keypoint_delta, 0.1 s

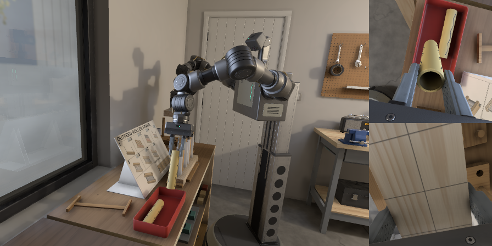R -34 254 1568, 0 100 0, -97 0 26, 85. L -16 308 831, -8 94 -33, -97 1 26, 32. Camera 545, 1 21 98, 100 -6 0

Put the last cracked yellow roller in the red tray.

R501498500489500502509500497 L488529457505495486487495491
